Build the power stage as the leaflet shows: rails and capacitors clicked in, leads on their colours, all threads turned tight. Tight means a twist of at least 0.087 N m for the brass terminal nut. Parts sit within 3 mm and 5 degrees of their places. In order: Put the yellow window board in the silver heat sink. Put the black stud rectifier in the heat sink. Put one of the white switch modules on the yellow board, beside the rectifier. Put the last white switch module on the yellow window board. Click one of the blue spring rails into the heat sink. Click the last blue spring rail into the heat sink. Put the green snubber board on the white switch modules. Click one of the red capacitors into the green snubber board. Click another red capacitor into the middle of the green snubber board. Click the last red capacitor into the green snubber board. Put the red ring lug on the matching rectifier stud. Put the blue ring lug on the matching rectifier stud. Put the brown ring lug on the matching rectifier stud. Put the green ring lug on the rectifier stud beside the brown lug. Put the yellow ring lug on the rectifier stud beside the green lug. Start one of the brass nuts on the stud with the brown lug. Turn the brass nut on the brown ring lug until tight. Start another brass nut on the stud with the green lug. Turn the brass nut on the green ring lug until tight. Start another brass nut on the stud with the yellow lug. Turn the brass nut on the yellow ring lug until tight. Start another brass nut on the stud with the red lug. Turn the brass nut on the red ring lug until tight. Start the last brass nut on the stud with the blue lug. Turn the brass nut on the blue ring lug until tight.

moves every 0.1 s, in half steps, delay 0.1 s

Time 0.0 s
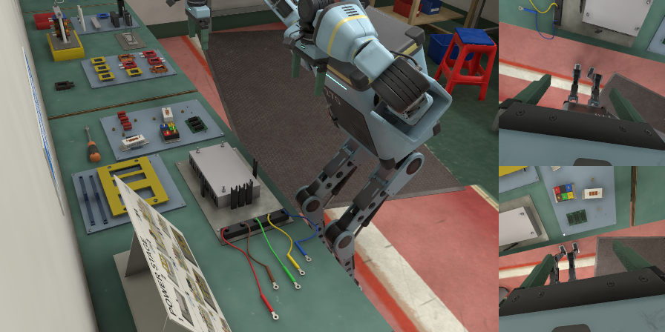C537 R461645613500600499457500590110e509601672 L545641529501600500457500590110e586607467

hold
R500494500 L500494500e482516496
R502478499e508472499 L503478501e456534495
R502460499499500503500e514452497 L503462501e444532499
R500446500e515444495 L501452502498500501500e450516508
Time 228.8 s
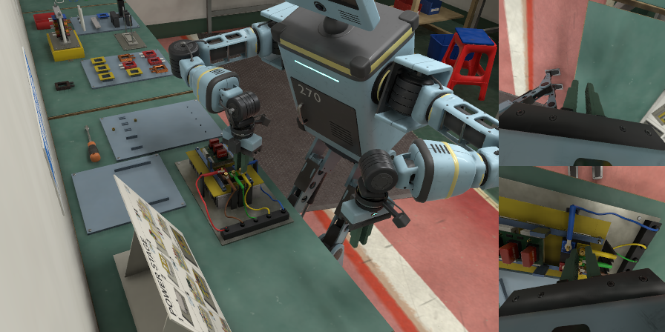C537 R500704512498600499594501466014e455643573 L571693429500600500409500459015e648633436

R500500500502392499500
R500500500502428499500
hold
R499500498500496500500
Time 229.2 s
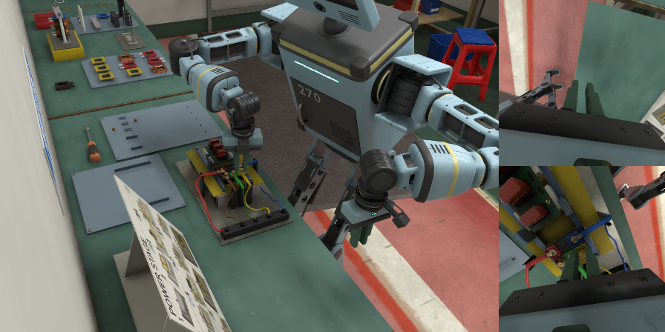C537 R500704512499600500598501518014e455642573 L571692429500600500409500459015e648633436

hold
R500500500500506500486
R501500502498546501500
R500500500498590501500e499504503
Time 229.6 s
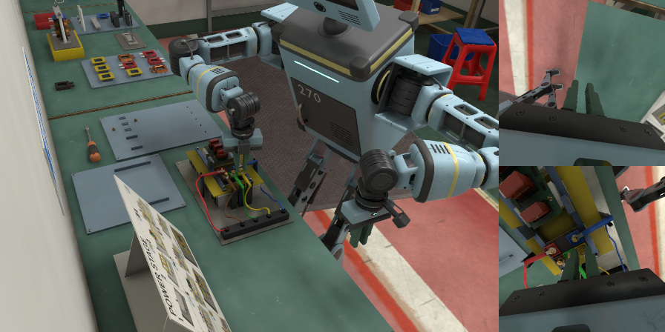C537 R500704511499600500599501512009e454642573 L571692429500600500409500459015e648633436

R500500500500612500500
R500500500500618500500
R500500500500620500500e499508503
R500500500498620501500
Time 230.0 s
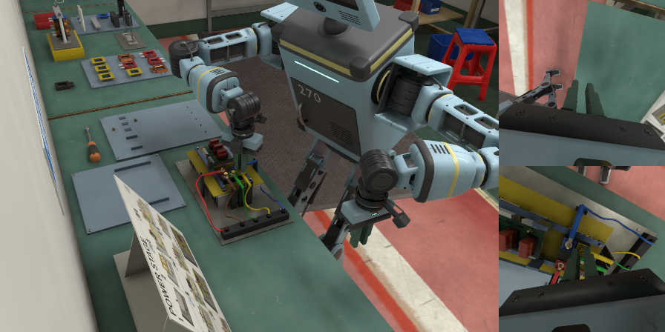C537 R500704511499600500576501435009e455644573 L571693429500600500409500459015e648633436

R500500500498618501500
R500500500499616498500
R500500500499618498500e501508502
R500500500500620500500
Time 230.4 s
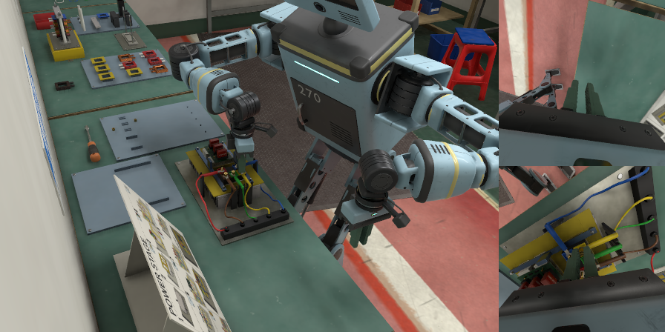C537 R500704511499600500497500400009e455647574 L571693429500600500409500459015e648633436

R500500500500618500500
R500500500498616501500
R500500500498618501500e501510502
R500500500500620500500
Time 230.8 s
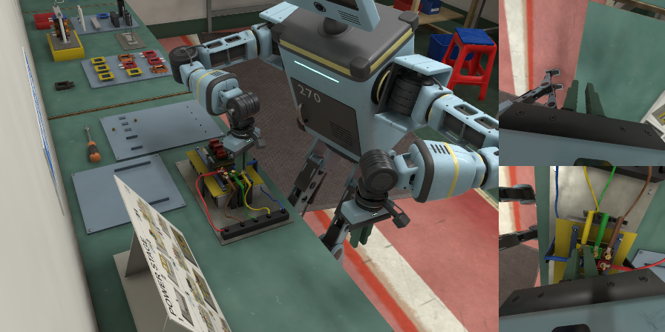C537 R500704511499600500420499440009e455649574 L571693429500600500409500459015e648633436

R500500500500618500500
R500500500498616501500e501512504
R500500500498616501500
R500500500499618498500
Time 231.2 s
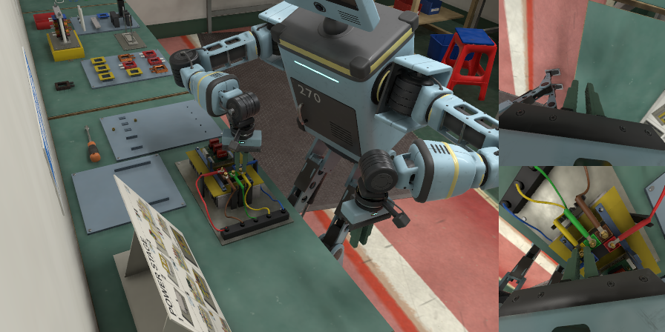C537 R500704511499600500403499525009e456652574 L571692429500600500409500459015e648633436

R500500500499618498500e501514502
R500500500498618501500
R500500500498618501500
R502500499498618501500
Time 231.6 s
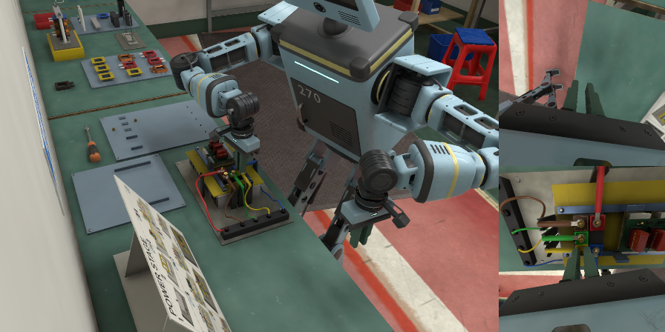C537 R500704512499600499459500591009e456656575 L571693429500600500409500459015e648634436

R502500499500618500500e504516501
R500500500497612499500
R500500500497574499500
R500500500500528500500
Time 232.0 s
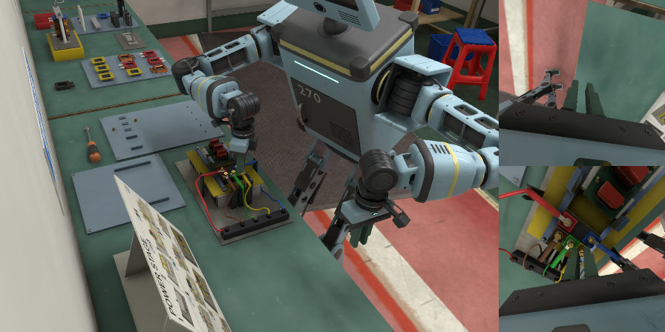C537 R500704511499600499540501592009e457660575 L571693429500600500409500459015e648633436

hold
hold
R500500500500450500510
R500500500500400500505e494480500
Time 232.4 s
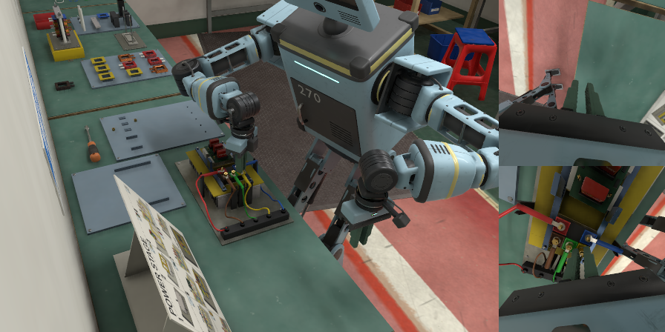C537 R500704511499600500541501591009e457660575 L571693429500600500409500459015e648633436

R501500502500382500500
R501500502502382499500
R500500500502382499500
R499500498500382500500e495478498
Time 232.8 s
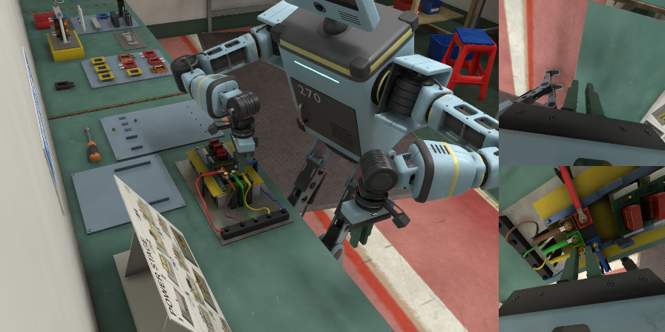C537 R500704512499600500455500589014e456656575 L571693429500600500409500459015e648633436

R500500500500384500500
R498500501501380502500
R500500500500380500500
R500500500502380499500e497480499
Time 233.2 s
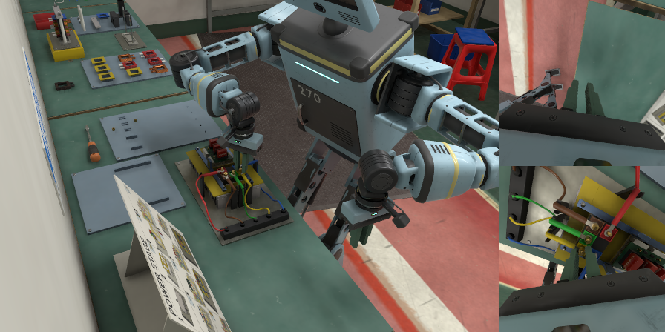C537 R500704511499600499401499510014e455652574 L571692429500600500409500459015e648634436

R500500500503382501500
R500500500500382500500
R500500500500382500500
R500498500500382500500
